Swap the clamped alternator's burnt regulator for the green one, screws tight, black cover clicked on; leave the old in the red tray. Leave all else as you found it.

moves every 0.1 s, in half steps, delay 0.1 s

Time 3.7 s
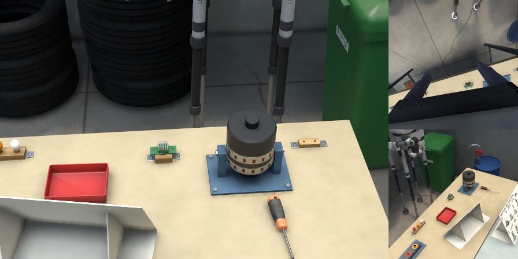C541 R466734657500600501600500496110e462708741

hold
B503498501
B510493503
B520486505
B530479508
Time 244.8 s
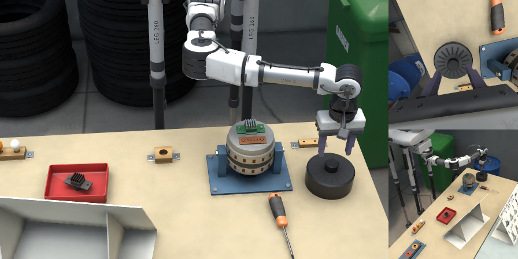C541 R591784549500600500400499492059e504728577

hold
hold
hold
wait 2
R496520499e496504499
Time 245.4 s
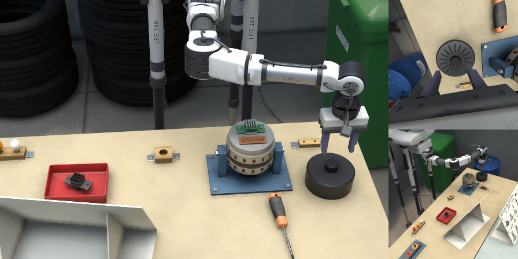C541 R592783550500600500400500492059e505728577

R492540499e490514498
R490548498e488520498
R494542501e490520498
R496536499e496520497
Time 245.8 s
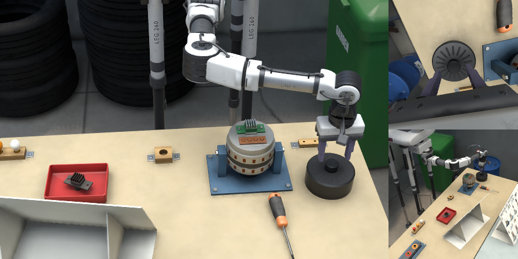C541 R591791550500600500400500492059e504730577

R500532500e500514498
R500532500
R500528500
R500518500
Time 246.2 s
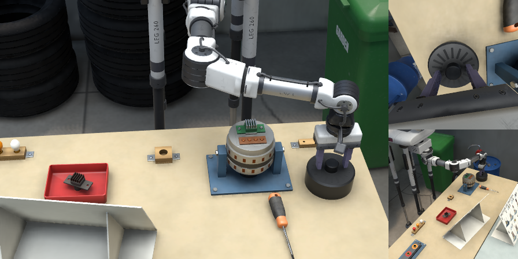C541 R590797550500600500400500492059e503733576

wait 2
R500502500500500500460
R500502500500500500460
R500502500500500498460
hold
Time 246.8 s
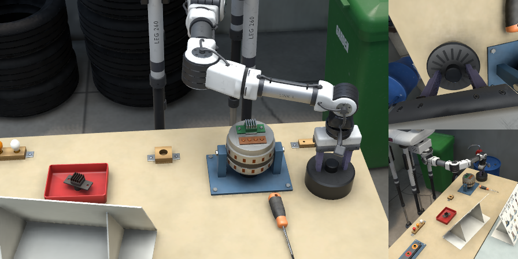C541 R590799550499600500400499492059e503735576

R500502500500500500460
R500502500500500500460
R500502500
hold
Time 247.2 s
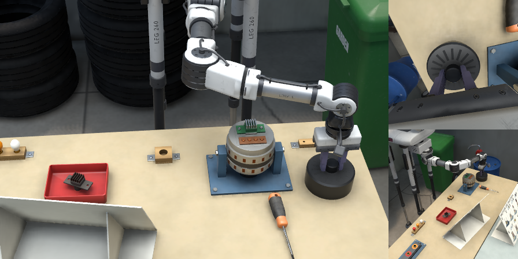C541 R590799550500600500400500492035e503735576

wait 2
R500494500
R500482500
R494460501
R488438502e489466504
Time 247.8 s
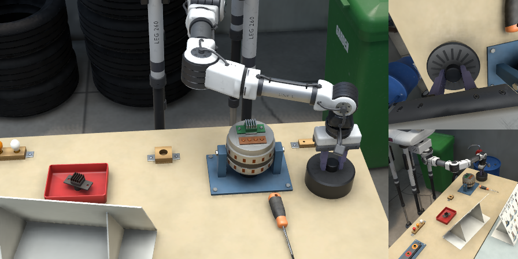C541 R590797550500600500400500492035e503734576

R477414503e478452509
R469396505e474444512
R463386506e469444515
R460386508e471444518
